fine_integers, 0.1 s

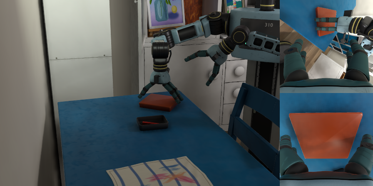R 523 -291 23, 0 0 -100, -16 99 0, 112, tips 18 -90 117, 19 90 117, -19 89 117, -19 -89 117. L 453 -144 162, 11 -70 -70, 12 -69 71, 112, tips 19 66 131, 19 -66 131, -19 -66 131, -19 66 131. Camera 1789 467 570, -78 -53 -33, -56 83 -2
52273,-29122,2298,2494,-31306,-39,11170,1844,-8959,11650,1857,8989,11691,-1857,8900,11710,-1857,-8868,11711,45334,-14402,16222,23461,1936,717,11170,1856,6613,13100,1857,-6630,13096,-1857,-6596,13085,-1857,6590,13081

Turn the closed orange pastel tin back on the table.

52189,-29159,1475,2501,-31349,-41,11170,1844,-8984,11608,1857,9002,11689,-1857,8946,11672,-1857,-8968,11611,45316,-14402,16220,23466,1938,711,11170,1856,6603,13082,1857,-6603,13075,-1857,-6590,13091,-1857,6491,13113
